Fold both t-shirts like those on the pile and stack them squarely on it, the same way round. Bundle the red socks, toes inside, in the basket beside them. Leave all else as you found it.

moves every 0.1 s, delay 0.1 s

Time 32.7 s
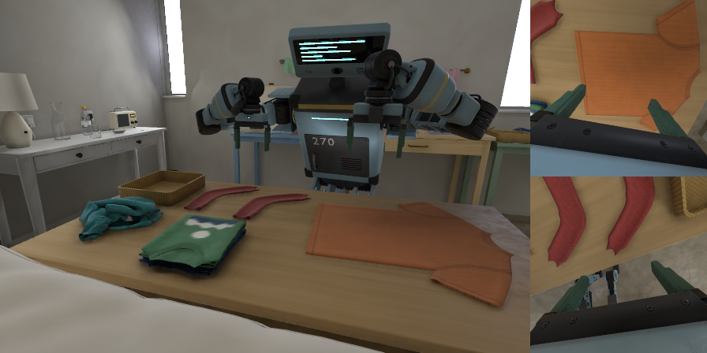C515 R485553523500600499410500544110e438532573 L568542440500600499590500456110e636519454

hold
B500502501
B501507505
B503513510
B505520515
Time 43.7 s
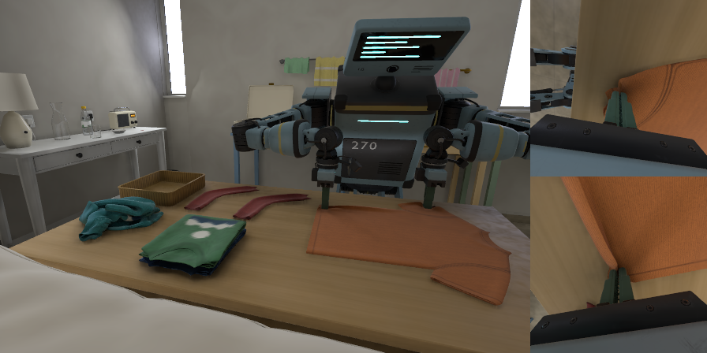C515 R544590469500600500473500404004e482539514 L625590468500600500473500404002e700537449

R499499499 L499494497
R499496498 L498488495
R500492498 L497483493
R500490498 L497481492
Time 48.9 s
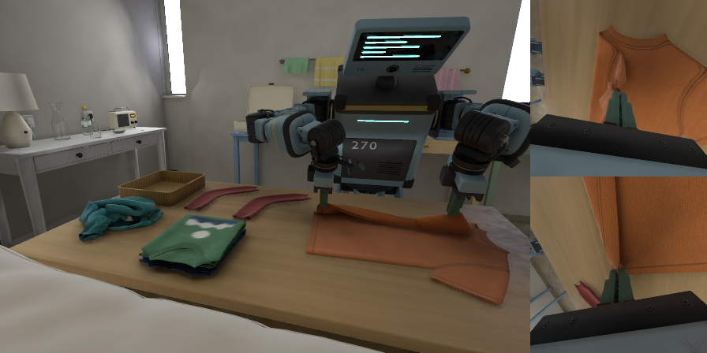C515 R538580450509593534476536410004e495530497 L610574415509594534475535410001e666522443

R501507502504500499500e503499498 L499518498502500500500
R501508504504500499500e502502499 L499517499
R501507504503500499500 L499515499501499499500
R501505503502500499500 L500511500
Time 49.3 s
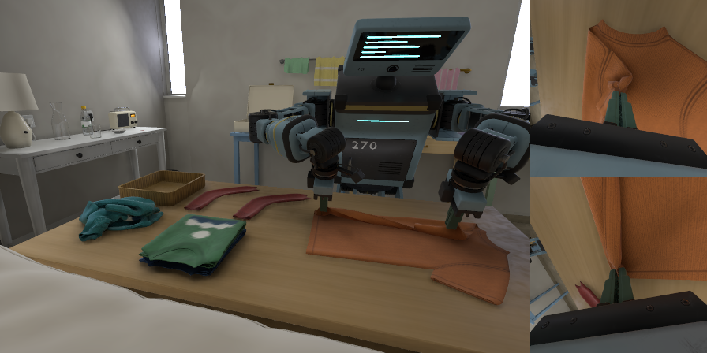C515 R539584451511591540477542412004e497529496 L610581414510593537475538411001e663526443

R501503502502500500500 L500508500501500500500
L500504500
hold
hold
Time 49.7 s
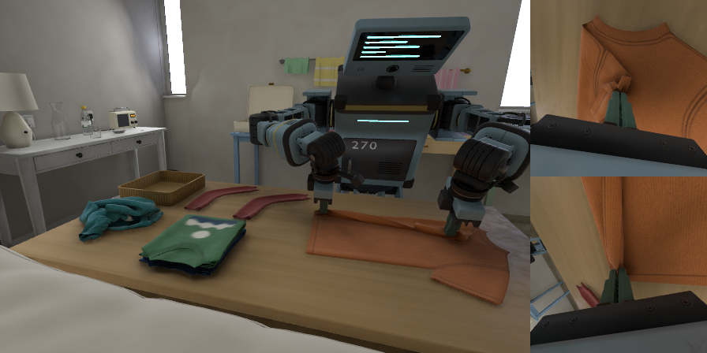C515 R539585452511590543477544413004e497530496 L610585413510592538476539411001e661529443

hold
hold
hold
hold
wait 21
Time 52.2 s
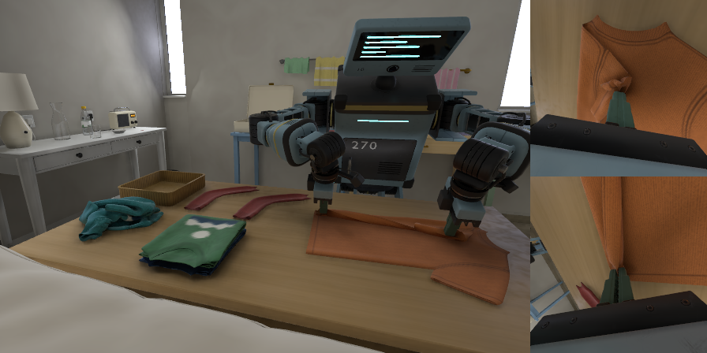C515 R539585452511590543477544413004e497530496 L610585414510592538476539411000e662529443

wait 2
R500497502 L500496501
R500494503502500499500 L501491502501500500500
R501492504503500499500 L501490504502500500500
R502493505504500499500e500493500 L501492505503500499500
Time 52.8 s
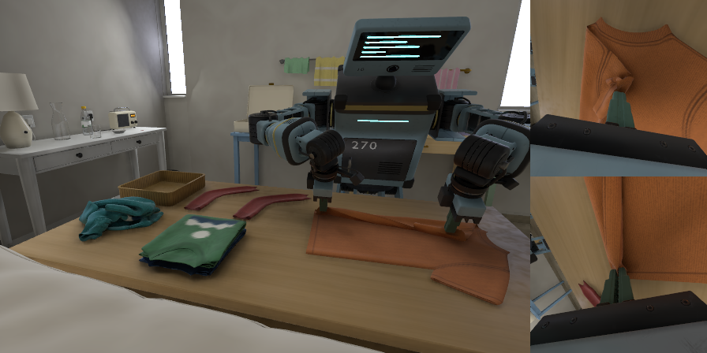C515 R539583453512589545477546414004e497530496 L610582415510591539476541412000e662528443

R501498504504500499500e502492497 L502497504503500499500
R500501502503500499500 L501501502
hold
hold
